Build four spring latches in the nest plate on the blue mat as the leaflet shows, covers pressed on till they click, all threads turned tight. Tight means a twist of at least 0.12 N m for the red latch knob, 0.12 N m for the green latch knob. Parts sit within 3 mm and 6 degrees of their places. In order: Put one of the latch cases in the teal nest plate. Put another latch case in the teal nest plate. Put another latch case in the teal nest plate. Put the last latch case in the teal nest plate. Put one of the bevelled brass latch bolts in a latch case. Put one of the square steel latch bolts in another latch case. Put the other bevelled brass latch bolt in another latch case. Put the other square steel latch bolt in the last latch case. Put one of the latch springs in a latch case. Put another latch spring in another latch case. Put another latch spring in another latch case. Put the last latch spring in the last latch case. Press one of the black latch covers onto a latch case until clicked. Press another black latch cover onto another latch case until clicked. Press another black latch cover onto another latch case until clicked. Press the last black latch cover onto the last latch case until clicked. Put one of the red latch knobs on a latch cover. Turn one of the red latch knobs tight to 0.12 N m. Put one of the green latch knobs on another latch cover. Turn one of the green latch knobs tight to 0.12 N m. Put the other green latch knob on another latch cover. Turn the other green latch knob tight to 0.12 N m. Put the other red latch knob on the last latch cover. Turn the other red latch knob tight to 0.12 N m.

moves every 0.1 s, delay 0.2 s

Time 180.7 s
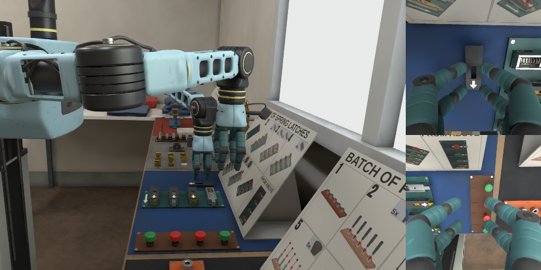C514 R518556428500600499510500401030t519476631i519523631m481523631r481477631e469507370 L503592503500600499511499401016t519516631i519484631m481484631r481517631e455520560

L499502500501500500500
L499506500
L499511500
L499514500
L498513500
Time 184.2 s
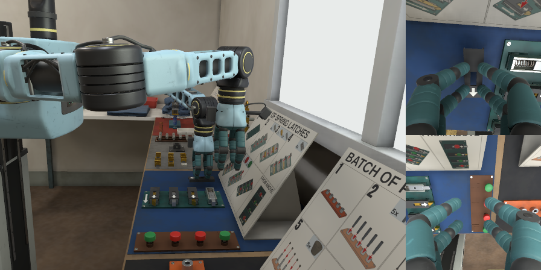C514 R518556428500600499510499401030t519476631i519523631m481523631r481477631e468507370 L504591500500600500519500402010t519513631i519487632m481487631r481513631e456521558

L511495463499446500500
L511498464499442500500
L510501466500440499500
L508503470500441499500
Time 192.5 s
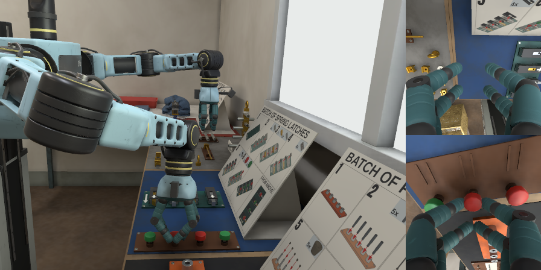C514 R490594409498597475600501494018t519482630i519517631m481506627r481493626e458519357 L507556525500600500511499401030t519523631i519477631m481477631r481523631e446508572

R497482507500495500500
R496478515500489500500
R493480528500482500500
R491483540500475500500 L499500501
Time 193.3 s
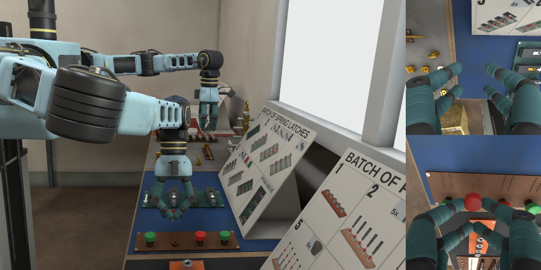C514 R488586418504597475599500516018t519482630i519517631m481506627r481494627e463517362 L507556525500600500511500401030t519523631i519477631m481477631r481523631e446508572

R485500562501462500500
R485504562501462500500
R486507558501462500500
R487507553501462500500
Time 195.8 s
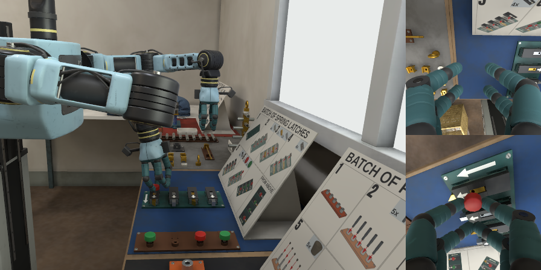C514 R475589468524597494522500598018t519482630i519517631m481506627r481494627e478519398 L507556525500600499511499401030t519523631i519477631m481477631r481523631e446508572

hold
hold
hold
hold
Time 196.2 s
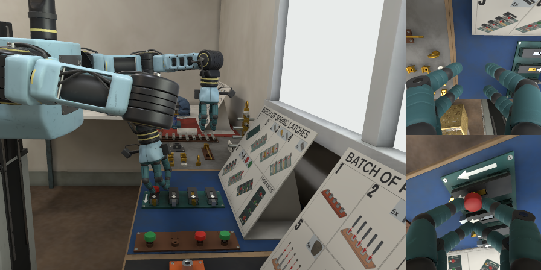C514 R475591468524597494522500598018t519482630i519517631m481506627r481494627e478520398 L507556525500600499511499401030t519523631i519477631m481477631r481523631e446508572

R498499498500514500500i500477489m500492496r500508496
R498499496500530500500t500514495i500476489m500491495r500509496
R496499494500549500500
R495500493501562500500i500476489
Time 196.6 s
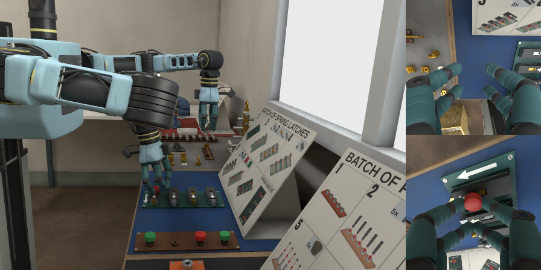C514 R475591468524597494525500597018t519482630i519517631m481506627r481494627e478520399 L507556525500600499511499401030t519523631i519477631m481477631r481523631e446508572

R493499493500570500500
R491499495500573500500
R490499496500575499500
R490500498500575499500
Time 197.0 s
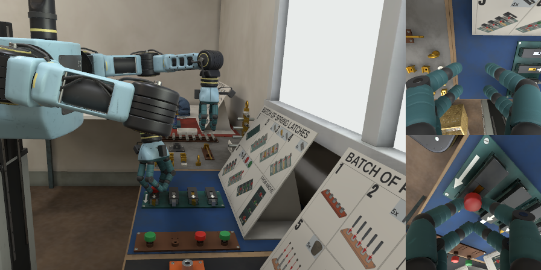C514 R474591466517597483570500572018t518482630i519517631m481506627r481494627e478524401 L507556525500600499511499401030t519523631i519477631m481477631r481523631e446508572

R490500499500575499500
R490500501500575500500
R491500503500576500500
R492499505500576500500
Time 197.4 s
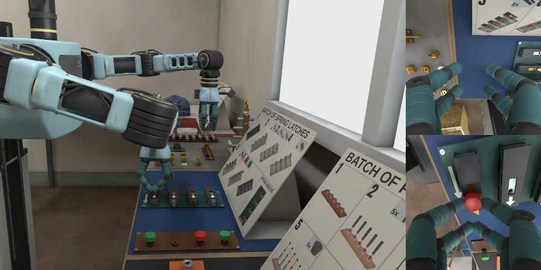C514 R470591465497597476599500485018t518482630i519517631m481506627r481494627e476530402 L507556525500600499511499401030t519523631i519477631m481477631r481523631e446508572

R493500507500576500500
R495500507500575500500
R497500508500575500500
R499499508500576500500e488516478
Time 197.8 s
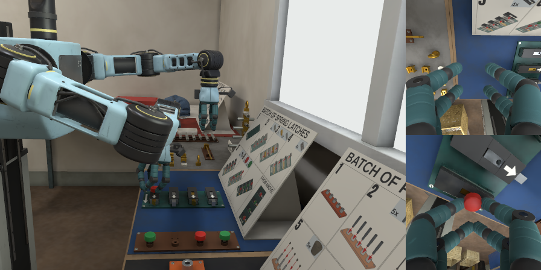C514 R467591466481597485562500422018t518482630i519517631m481506627r481494627e474535397 L507556525500600499511499401030t519523631i519477631m481477631r481523631e446508572

R501499508500576500500
R503499508500576500500
R505500507500576500500
R506500506501575500500
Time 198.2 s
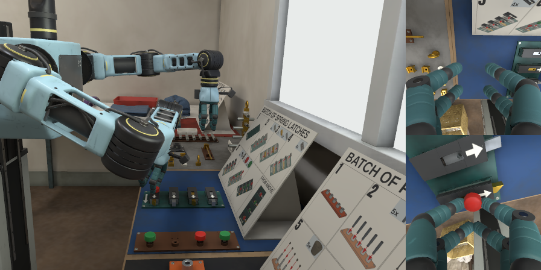C514 R466591470477597507472500404018t518482630i519517631m481506627r481494627e471540390 L507556525500600499511499401030t519523631i519477631m481477631r481523631e446508572

R507500504501575500500
R508500502501575500500
R509499501501576500500
R509499499501574500500
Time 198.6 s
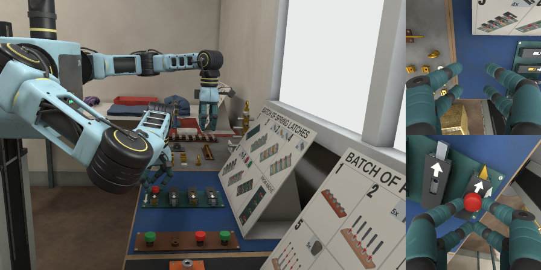C514 R469591473490597522409500458018t518482630i519517631m481506627r481494627e466544385 L507556525500600499511499401030t519523631i519477631m481477631r481523631e446508572

R507499497501566500500
R505500497501554500500
R503500497500536500500
hold
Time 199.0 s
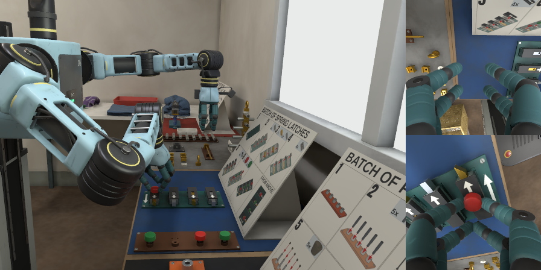C514 R472591473509597523408500538018t518482630i519517631m481506627r481494627e463550385 L507556525500600499511499401030t519523631i519477631m481477631r481523631e446508572

R500499499
hold
hold
hold
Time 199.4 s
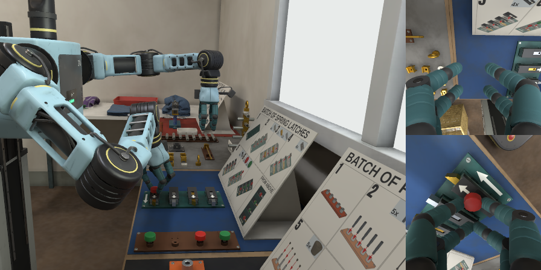C514 R473591472516597519424500565018t518482630i519517631m481506627r481494627e462552387 L507556525500600499511499401030t519523631i519477631m481477631r481523631e446508572

R499499500500499500500t500507498i500487495m500495498r500505498
R499499500500495500500t500501500i500501500m500501500r500501500
R498498501500484500500t500498500i500502500m500502500r500498500
R496496501500470500500t500496500i500504500m500504500r500496500
R493494501500453500500
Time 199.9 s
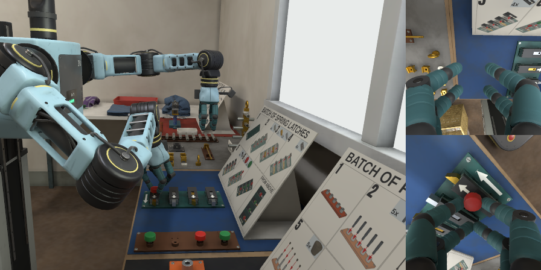C514 R473591472515597519422500563020t518482631i519518631m481507627r481493627e462552387 L507556525500600499511499401030t519523631i519477631m481477631r481523631e446508572

R492493501500440500500
R491494500500431500500t500501500m500507502r500493502
R490495499501427500500t500501500i500501500m500509503r500491503
R490497497501426500500t501500500m500510503r500490503
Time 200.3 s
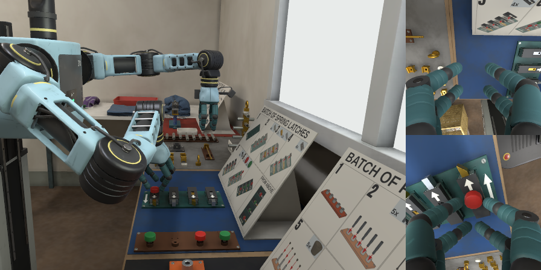C514 R471590473506597523403500524026t518478631i519521631m481510627r481490627e464548385 L507556525500600499511499401030t519523631i519477631m481477631r481523631e446508572

R491498495501425501500t500499500
R492499494500425501500m500505501r500495501
R493499493500425500500m500503501r500497501
R495499491500425500500
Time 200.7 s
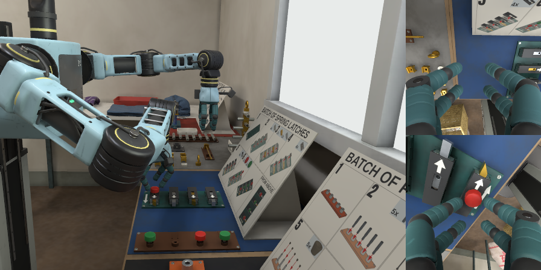C514 R468589472487597520417500445027t519478631i519522631m481519630r481481630e468543385 L507556525500600499511499401030t519523631i519477631m481477631r481523631e446508572

R497499491500425500500
R499499490500425501500
R501499490500425500500
R503499491500425500500
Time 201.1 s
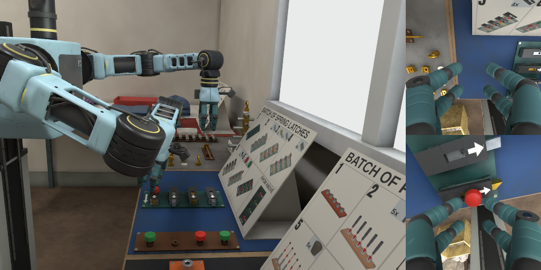C514 R466589469476597500497500400027t518478631i519522631m481522631r481478631e472538392 L507556525500600499511499401030t519523631i519477631m481477631r481523631e446508572

R505499492500425500500
R506499493500425500500e510475518
R507499494500425500500e509474515
R508499496499425500500
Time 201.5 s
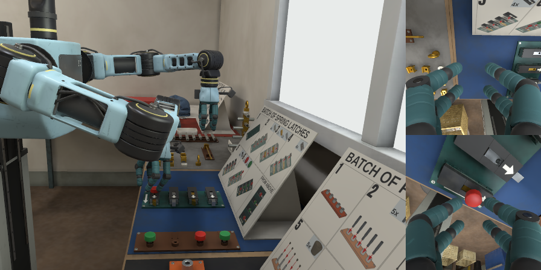C514 R467589466482597484565500424027t518478631i519522631m481522631r481478631e475534398 L507556525500600499511499401030t519523631i519477631m481477631r481523631e446508572

R509499498499425500500
R509500500499425500500
R508501502500425500500
R507503504500425500500
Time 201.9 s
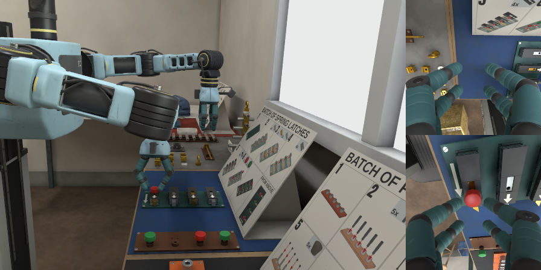C514 R471588465503597476600499510027t518478631i519522631m481522631r481478631e477526402 L507556525500600499511499401030t519523631i519477631m481477631r481523631e446508572

R506505505500427500500
R504505506499434500500
R502505505499445500500
R501503504500463500500
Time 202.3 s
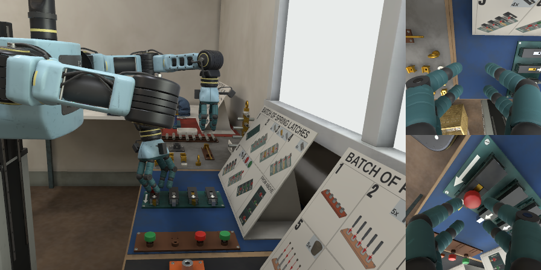C514 R474590466520597486560499580027t518478631i519522631m481522631r481478631e478520401 L507556525500600499511499401030t519523631i519477631m481477631r481523631e446508572

hold
hold
R499500499500498500500
hold
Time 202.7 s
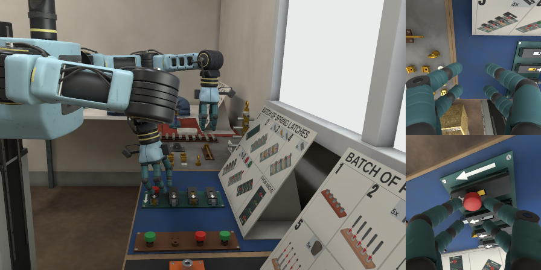C514 R475591468524597495523500597027t518478631i519522631m481522631r481478631e478518399 L507556525500600499511499401030t519523631i519477631m481477631r481523631e446508572

hold
Rt500504500i500495500m500496500r500505500
hold
R499500499500501500500t500504500i500495500m500496500
R499500499500504500500t500499500i500498500m500496500r500505500
R499500498500515500500t500499500i500500499m500496500
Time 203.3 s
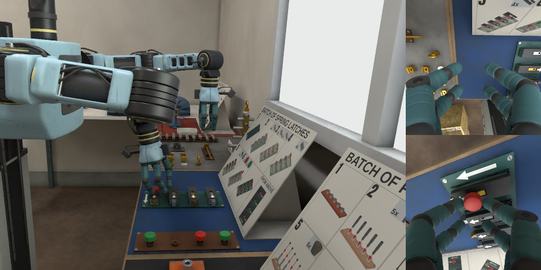C514 R475591468524597495522500598022t518480631i519519631m481519631r481481631e478517399 L507556525500600499511499401030t519523631i519477631m481477631r481523631e446508572

R498500496500528500500t500504499i500494498m500496499r500504499
R497500494500546500500t500511496i500485494m500489495r500511495
R495499493500561500500t500516494i500478491m500482491r500519491
R493499493500570500500i500477490m500483491r500518491
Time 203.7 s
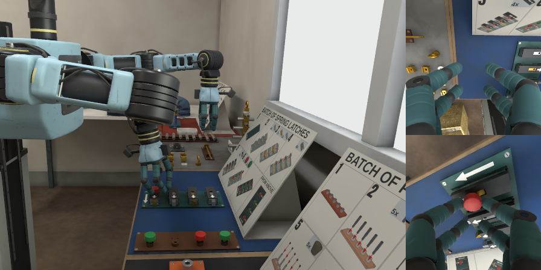C514 R474591467523597491535500594022t518480631i519518631m481515631r481485631e478518400 L507556525500600499511499401030t519523631i519477631m481477631r481523631e446508572

R491499494500575499500t500515495i500477490m500488495r500512494
R490500496500576499500
R489500498500576499500
R490499500500576500500e494522494
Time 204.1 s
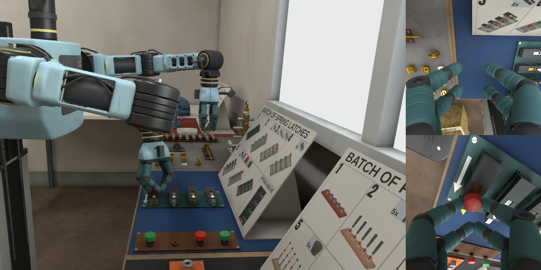C514 R472591465511597479589500546018t518482630i519516630m481506626r481495627e478523403 L507556525500600499511499401030t519523631i519477631m481477631r481523631e446508572

R490499501500577500500e494520490
R491500503500577500500
R492500505500577500500
R494500506500577500500
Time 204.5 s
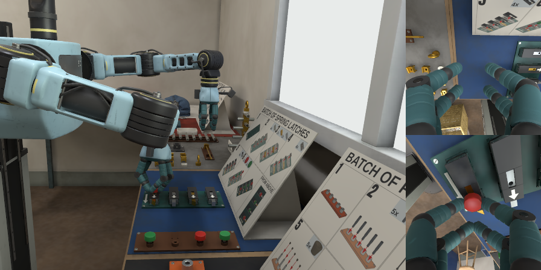C514 R469591465491597478593500463018t518482631i519517631m481506627r481495627e476530401 L507556525500600499511499401030t519523631i519477631m481477631r481523631e446508572

R495500507500577500500
R497500508500577500500
R499499509500576500500
R502499508500576501500
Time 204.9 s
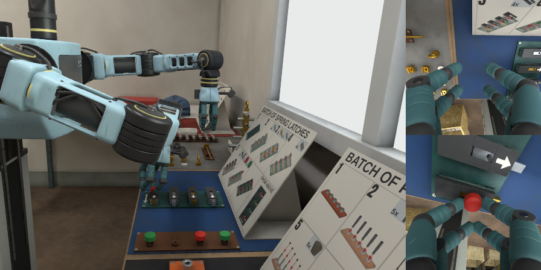C514 R466591468477597492531500405018t518482631i519517631m481506627r481495627e474535395 L507556525500600499511499401030t519523631i519477631m481477631r481523631e446508572

R504499508500577501500
R505500507500577500500
R506500505500577500500
R507500504501577500500
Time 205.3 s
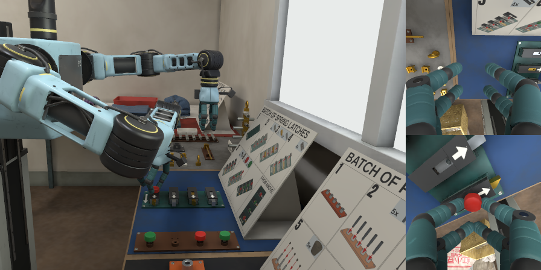C514 R467591471479597512448500415018t518482631i519517631m481506627r481495627e471539388 L507556525500600499511499401030t519523631i519477631m481477631r481523631e446508572

R509499502501577500500
R509499500501577500500
R508499498501575500500
R507499497501566500500
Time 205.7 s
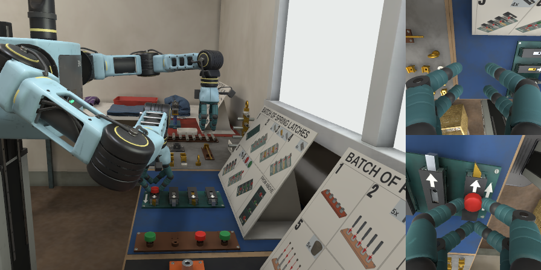C514 R470591473496597524401500485018t518483631i519517631m481506627r481495627e467543384 L507556525500600499511499401030t519523631i519477631m481477631r481523631e446508572

R506499497500555499500
R503500497500536499500
hold
R500500499
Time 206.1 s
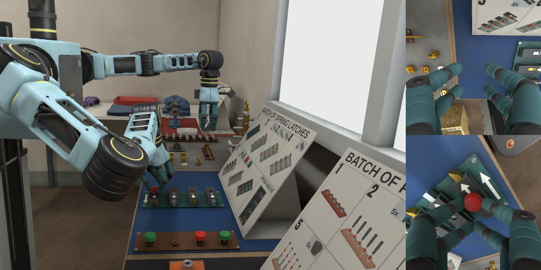C514 R473591472514597520418500558018t518483631i519517631m481506627r481495627e465548385 L507556525500600499511499401030t519523631i519477631m481477631r481523631e446508572

hold
hold
hold
R499499500500498500500t500507498i500488496m500495498r500505498
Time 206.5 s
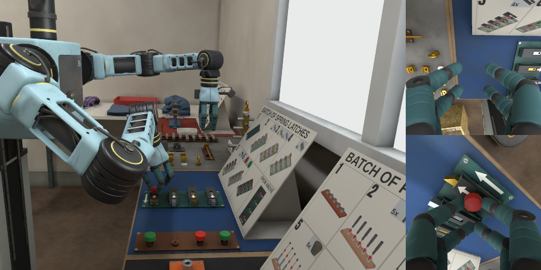C514 R473591472517597517429500570018t518483631i519517631m481506627r481495627e464549387 L507556525500600499511499401030t519523631i519477631m481477631r481523631e446508572

R499499500500495500500t499500500i500501500m500499500r500499500
R498497501500484500500t500498500i500502500m500502500r500498500
R496496502500470500500t500496500i500504500m500504500r500496500
R494494502500453500500m500504500
R492493502500439500500
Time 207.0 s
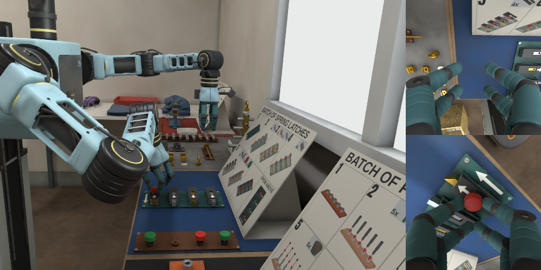C514 R473591472516597518425500566021t518481631i519519631m481507628r481493628e464549386 L507556525500600499511499401030t519523631i519477631m481477631r481523631e446508572

R490494501500430500500t501500500m500507502r500493502
R490496499500426500500m500509503r500491503
R490497497500425501500m500509503r500490503
R491498495501424501500t500499500i500501500m500507502r500492502
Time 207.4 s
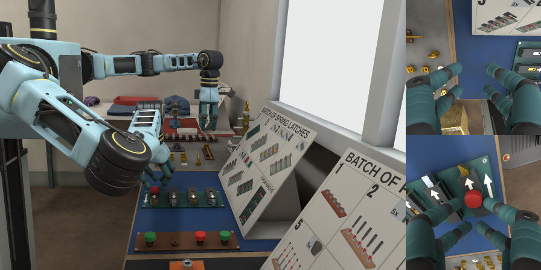C514 R471589473503597524401500511027t518478631i519521631m481511628r481490628e467544384 L507556525500600499511499401030t519523631i519477631m481477631r481523631e446508572

R492498494501424501500m500505501
R493499493501424501500r500497501
R495499492500424500500
R497499491500424500500
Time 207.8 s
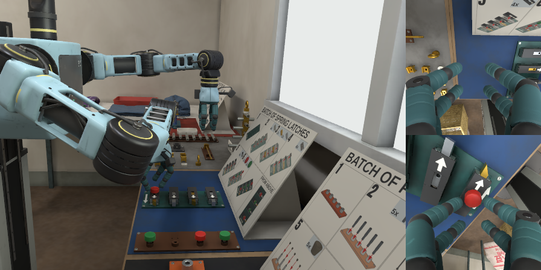C514 R468589472485597519420500440027t519478631i519522631m481519631r481480630e470539386 L507556525500600499511499401030t519523631i519477631m481477631r481523631e446508572

R498499490500424500500r500499500
R500499490500424500500
R503499491500424500500
R505499491500423500500
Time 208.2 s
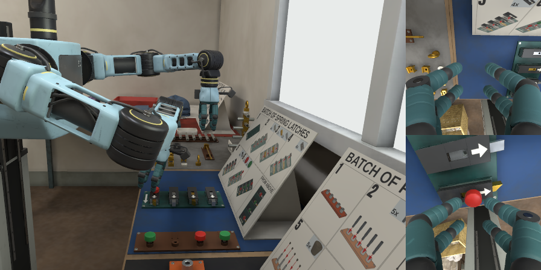C514 R466589469476597499503499400028t519477631i519522631m481522631r481478631e473535393 L507556525500600499511499401030t519523631i519477631m481477631r481523631e446508572

R506500493500424500500
R507499494500424500500
R508499496499424500500
R508499498499424500500
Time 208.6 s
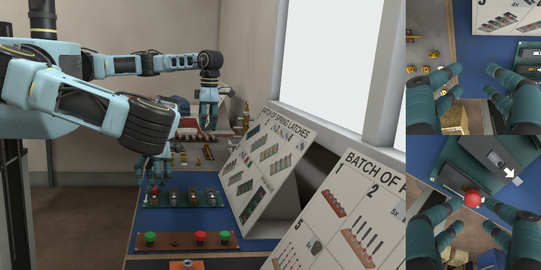C514 R468589465485597481578500438028t519477631i519522631m481522631r481478631e476531399 L507556525500600499511499401030t519523631i519477631m481477631r481523631e446508572

R508500500499424500500
R508501502500424500500
R508503504500424500500
R507505505500426500500
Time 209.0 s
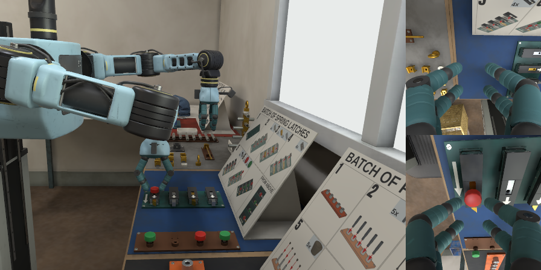C514 R471589465505597476598500519028t519477631i519522631m481522631r481478631e478525403 L507556525500600499511499401030t519523631i519477631m481477631r481523631e446508572

R504506505499433500500
R502505505500444500500
R501503503500463500500
R500501502500480500500
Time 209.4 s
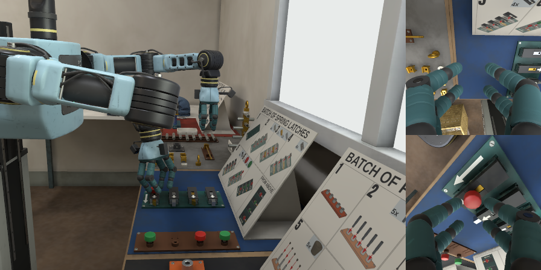C514 R474590467521597487552500585028t519477631i519522631m481522631r481478631e478520401 L507556525500600499511499401030t519523631i519477631m481477631r481523631e446508572

hold
hold
hold
hold
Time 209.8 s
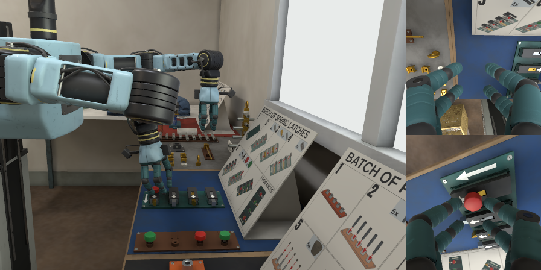C514 R475591468524597495522500597028t519477631i519522631m481522631r481478631e478518399 L507556525500600499511499401030t519523631i519477631m481477631r481523631e446508572

Rt500505500i500495500m500496500r500505500
R499500499500501500500
R499500499500502500500t500505500m500496500
R499500499500504500500t499500500i500495500m500496500r500505500
R499500498500514500500t500499500i500500499m500496500r500504500
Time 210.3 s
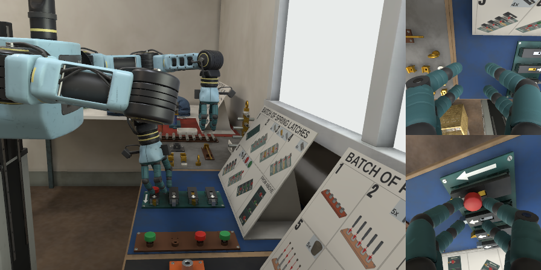C514 R475591468524597495522500598023t519480631i519520631m481520631r481480631e478518399 L507556525500600499511499401030t519523631i519477631m481477631r481523631e446508572

R498500496500528500500t500506498i500492497m500493498r500507498
R497500494500546500500t500513496i500484494m500486494r500514494e499514506
R495499493500561500500t500517493i500477490m500481490r500519490e498518507
R493499493500570499500t500515494m500485492r500516492
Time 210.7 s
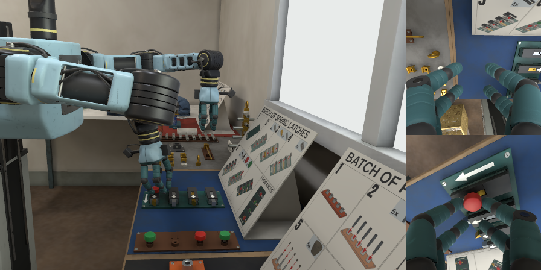C514 R474591468523597492531500595022t518480631i519519631m481516631r481485631e478519400 L507556525500600499511499401030t519523631i519477631m481477631r481523631e446508572

R491499494500575499500t500516494i500477490m500489495
R490500496500576499500
R489500497500577500500
R489500499500576500500
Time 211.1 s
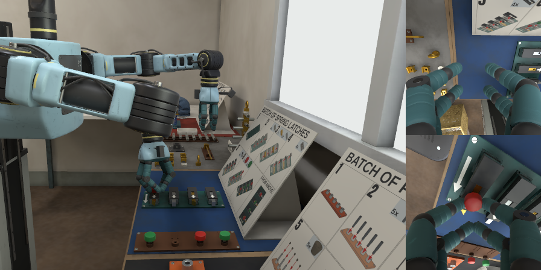C514 R472591465511597479589500546018t518483630i519517630m481506626r481494627e478525402 L507556525500600499511499401030t519523631i519477631m481477631r481523631e446508572

R490500501500577500500
R491500503499577500500
R492500505499577500500
R494500507500576500500
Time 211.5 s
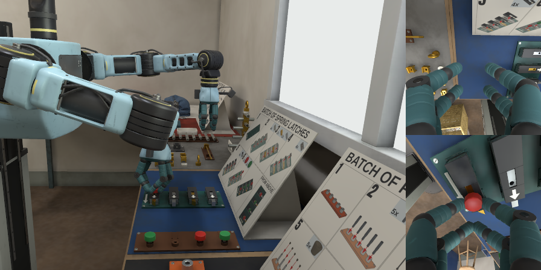C514 R469591465493597477596500473018t518483630i519517631m481506627r481494627e476531401 L507556525500600499511499401030t519523631i519477631m481477631r481523631e446508572

R496499508500576500500
R498499508500577500500
R499500508500577500500
R501500508500577500500e488515477
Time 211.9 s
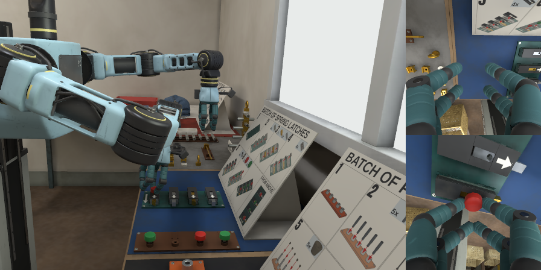C514 R466591468477597492532500405018t518483630i519517631m481506627r481494627e474535396 L507556525500600499511499401030t519523631i519477631m481477631r481523631e446508572

R503500508500577500500e487516479
R505500507500577500500
R507500505501577500500
R508499504501576500500
